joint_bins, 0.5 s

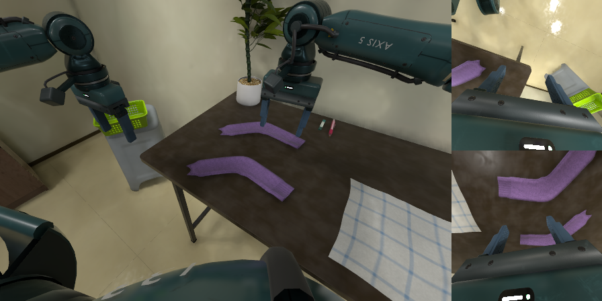R joints 105 12 -92 75 -76 95 -104, 500 -17 899, 0 0 -100, 23 97 0, 79. L joints 134 74 -124 109 104 -95 19, 393 378 883, 0 0 -100, 23 97 0, 83. Torso joints 224. Base. Camera 109 21 1157, 71 19 -68, 26 -97 0

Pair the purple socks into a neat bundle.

118 123 117 97 123 119 193 80 85 56 138 88 142 167 57 82 127 128 128 128
